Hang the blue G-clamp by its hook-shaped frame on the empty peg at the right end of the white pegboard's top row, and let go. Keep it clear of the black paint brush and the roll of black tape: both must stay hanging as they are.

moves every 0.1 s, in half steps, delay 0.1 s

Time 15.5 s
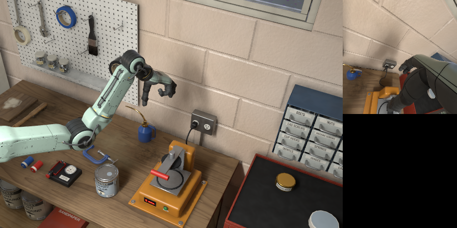C539 R499738571501600502580498560103t520495649i530617650m508617650r487548580e429744512

R443570550501494501500
R440570547501494501500
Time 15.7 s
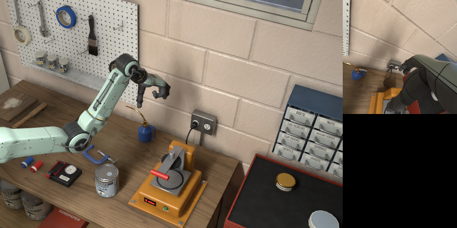C539 R493746577501600502579498562103t520495649i530617650m508617650r487548580e424750515

R438568546500494500500
R436570543500494500500
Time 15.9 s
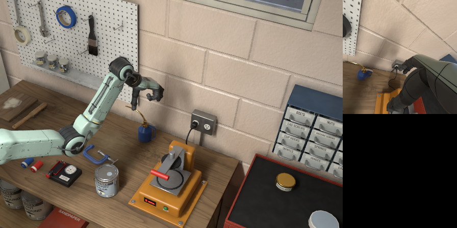C539 R486754582501600503577498563103t520495649i530617650m508617650r487548580e419756516

R434570538501494499500
R436572534501494499500
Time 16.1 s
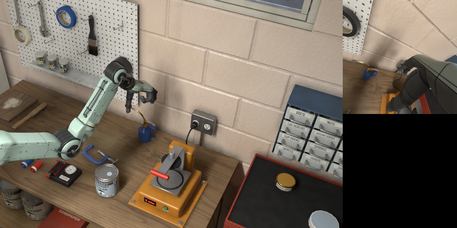C539 R479762587501600503576497565103t520495649i530617650m508617650r487548580e413762517

R434572530500494500500
R432572527500492500500
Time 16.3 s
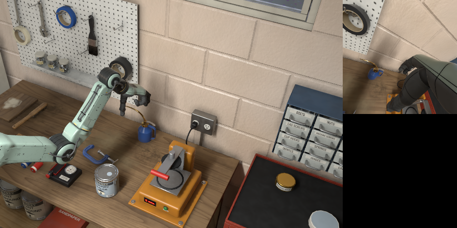C539 R472770591502600503574496567103t520495649i530617650m508617650r487548580e407769517

R430574526500492500500
R432574521500494500500
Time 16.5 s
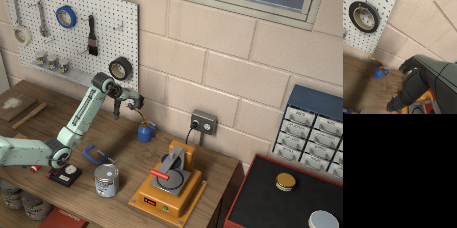C539 R464778594502600503572496569103t520495649i530617650m508617650r487548580e401774516

R433576517500494500500
R433578514501494499500
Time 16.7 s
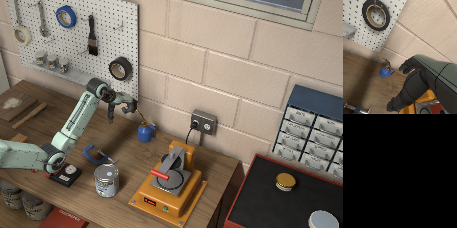C539 R456786596502600503571496571103t520495649i530617650m508617650r487548580e395780514

R435580510501494499500
R436580506500494500500
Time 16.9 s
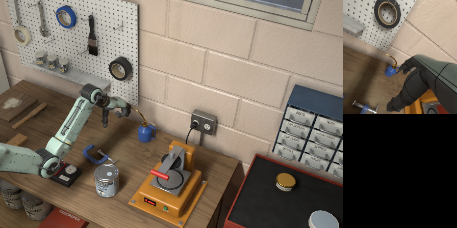C539 R449795598503600503569496572103t520495649i530617650m508617650r487548580e389785511

R441582502500494500500
R442586498501494499500
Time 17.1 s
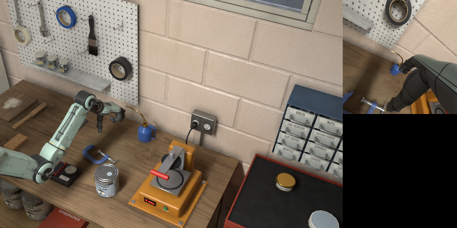C539 R442804599503600503567496574103t520495649i530617650m508617650r487548580e383790507

R446588493501494499500
R454590489
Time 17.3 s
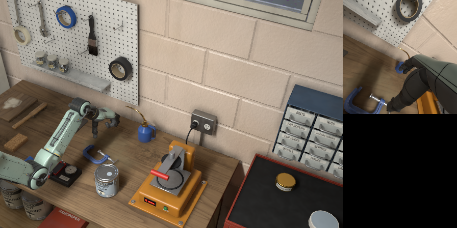C539 R435814599504600504566495575103t520495649i530617650m508617650r487548580e378794503

R461588488500496500500
R471580487
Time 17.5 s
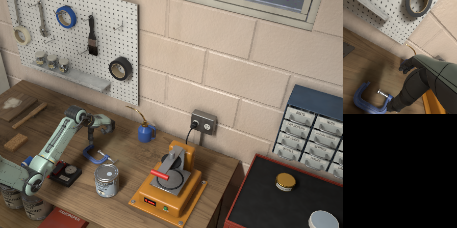C539 R430824598504600504564494576103t520495649i530617650m508617650r487548580e374798498

R480566488
R489550488501498501500
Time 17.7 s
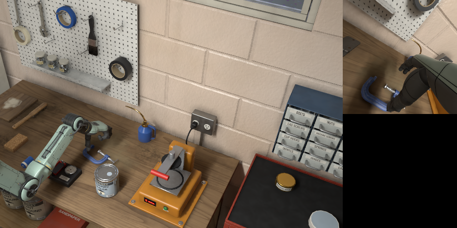C539 R426833596504600504563495577103t520495649i530617650m508617650r487548580e371800494

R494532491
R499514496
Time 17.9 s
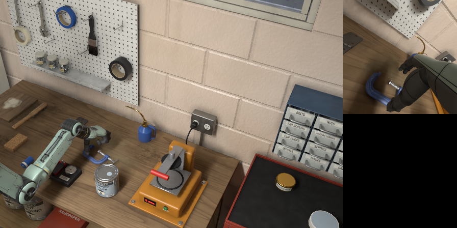C539 R425839595504600504563495578103t520495649i530617650m508617650r487548580e369802491

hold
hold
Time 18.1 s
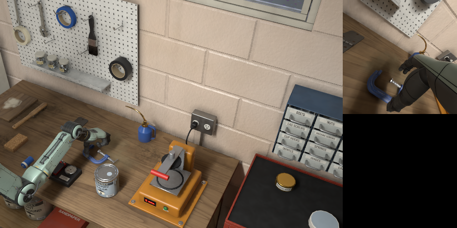C539 R425841594503600504563494578103t520495649i530617650m508617650r487548580e369802490

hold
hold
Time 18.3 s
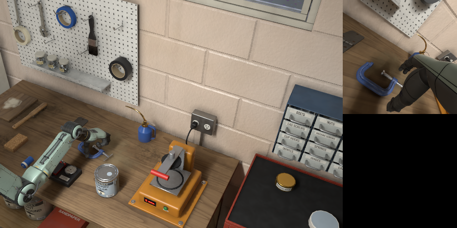C539 R425841594503600504563494578103t520495649i530617650m508617650r487548580e369802490

R491502508
R484506518
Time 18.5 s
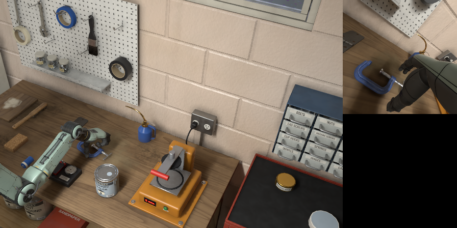C539 R425841594503600504563494578103t520495649i530617650m508617650r487548580e369802490

R474510528
R467512535
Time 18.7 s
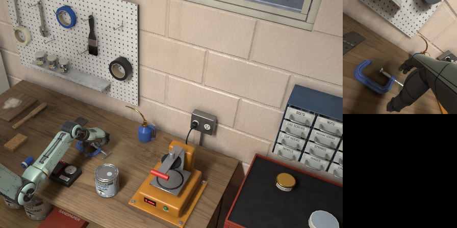C539 R423841596503600504563494578103t520495649i530617650m508617650r487548580e369802491

R468522533
R474534528
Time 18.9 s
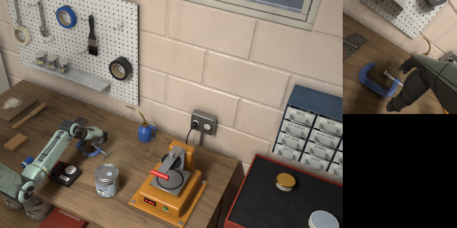C539 R419843600503600504563495578103t520495649i530617650m508617650r487548580e368801493

R486540517
R497536506
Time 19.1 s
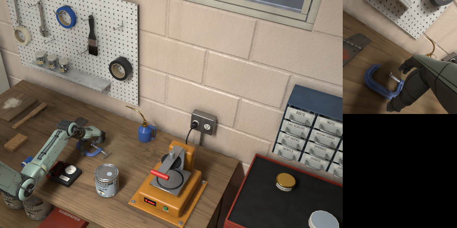C539 R416847603503600504563495578103t520495649i530617650m508617650r487548580e367801495

R500530500
R500522497
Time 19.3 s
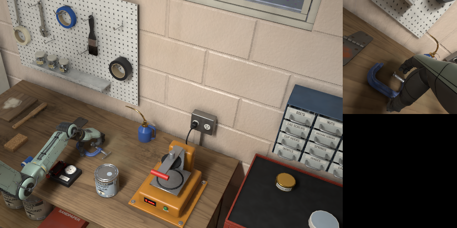C539 R416851604503600504563495578103t520495649i530617650m508617650r487548580e367800496

R499510499
hold
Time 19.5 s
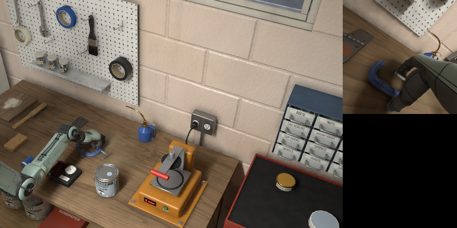C539 R416853604503600504563494578103t520495649i530617650m508617650r487548580e367801495

hold
R499498501
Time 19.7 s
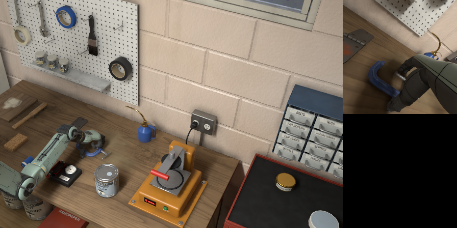C539 R416853604503600504563495578103t519495649i530617650m508617650r487548580e367800495

R497492503
R493490507
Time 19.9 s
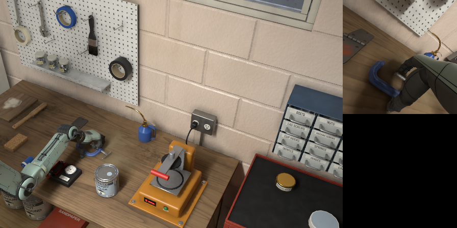C539 R416853604503600504563495578103t519495649i530617650m508617650r487548580e367800495

R491496508
R496506507
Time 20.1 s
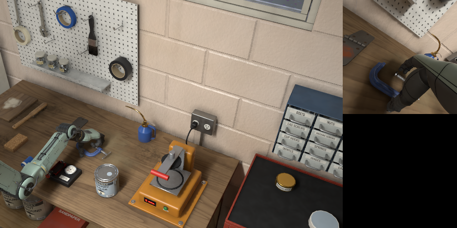C539 R415852605503600504563495578103t519495649i530617650m508617650r487548580e367800496

R499510504
R499506501
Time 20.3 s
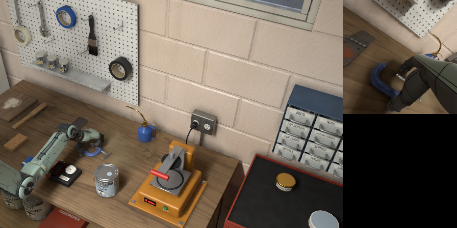C539 R414853606503600504563495578103t519495649i530617650m508617650r487548580e367800496

hold
hold
Rt500503500i500499500m500496500
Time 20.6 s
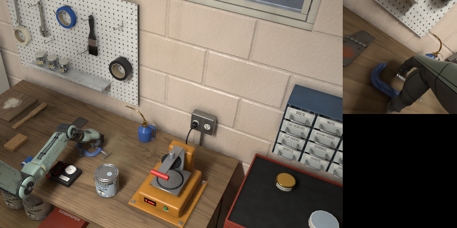C539 R414853606503600504563495578103t519495649i530617650m508617650r487548580e367800497

Rt500504500i500497500m500495500
Rm500495500
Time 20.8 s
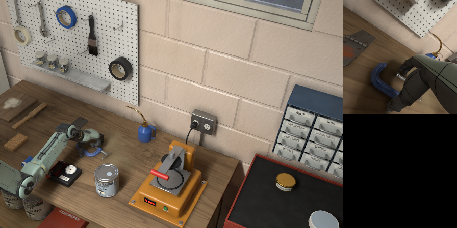C539 R414853606503600504563495578101t519495649i530616651m508615650r487548580e367800497

Rt501505500i500497499m500495500
Rt501506500i500497499m500495500
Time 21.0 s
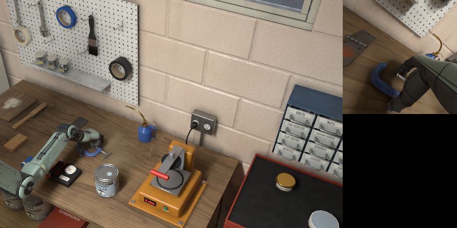C539 R414853606503600504563495578097t519497649i530614651m508612650r487548580e367800497

Ri501497499m500495500
Rt500507500i501495500m500495500
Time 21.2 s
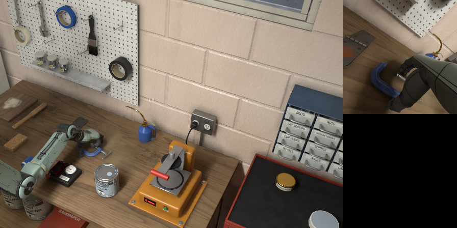C539 R414853606503600504563495578093t519499648i530612650m508609650r487548580e367800497

Rt500507500i500494500m500495500
Rt500507500i500493500m500495500
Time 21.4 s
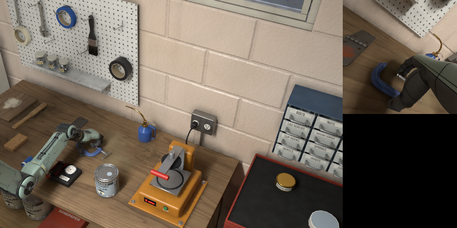C539 R414853606503600504563495578089t520500648i531610650m508607650r487548580e367800497

Rt500507500i500494500m500495500
Rt500507500i500494500m500495500
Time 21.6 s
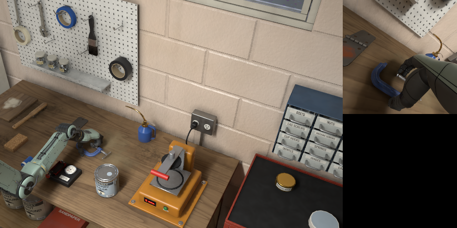C539 R414853606503600504563495578081t519504648i531604650m508603650r487548580e367800497

Rt500503500i500494500m500495500
Ri500499500m500495500
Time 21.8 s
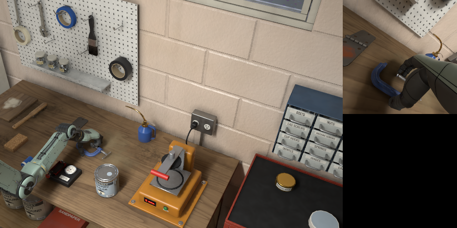C539 R414853606503600504563495578077t519505648i531602650m508600650r487548580e367800497

Rt500502501m500495500
Rm500499500
Rt501519500i499492500m500494499r500500498
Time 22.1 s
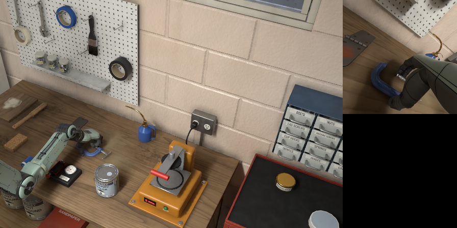C539 R414853606503600504563495578076t519504648i531602650m508597650r487548580e367800497

Rt502534497i499484499m500487497r500500496
Rt503547492i498478498m500481495
